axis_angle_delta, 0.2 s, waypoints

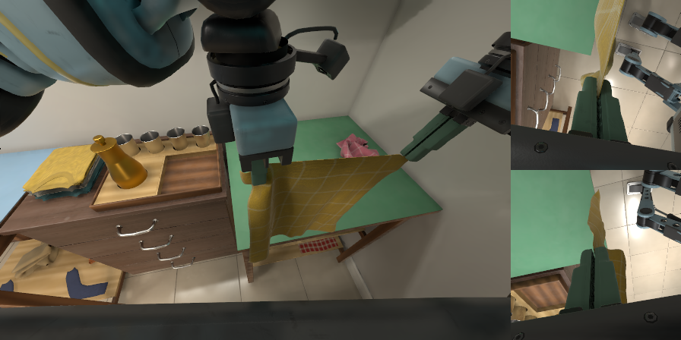R 393 -266 318, -5 27 -96, -98 -17 1, 1. L 349 -7 320, 0 -5 -100, -99 -17 1, 2. Base. Camera 191 -1 509, 66 -1 -75, -2 -100 0

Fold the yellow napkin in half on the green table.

right position: 0.1 -0.1 0.1; rotation: -1.00 0.02 0.00 0.5; gripper: 0.0
left position: 0.1 0.1 0.0; rotation: -0.88 -0.17 -0.44 0.2; gripper: 0.0
base: 0.0 0.0 0.0
